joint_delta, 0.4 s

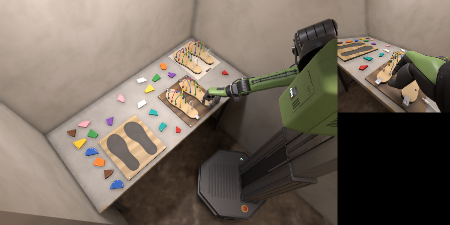R joints -37 23 103 -12 55, 314 -255 102, 34 32 -88, 89 -42 19, 8, tips 15 30 125, 15 63 126, 6 43 74, -10 40 66. Torso joints 916. Base. Camera 468 384 1105, 5 -49 -87, -99 -11 1

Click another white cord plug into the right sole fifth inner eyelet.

R516594327686721498t500502500i500499500m500500500r500500500 B500500500
